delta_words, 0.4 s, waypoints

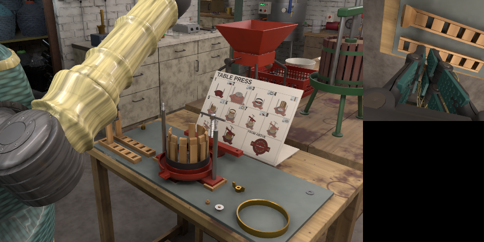R -282 510 1248, 0 100 0, 71 0 -71, 6. Base. Camera 652, 0 39 92, 100 0 0

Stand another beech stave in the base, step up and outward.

R right 1 up 15 tipaway 0 close 6 B500500500
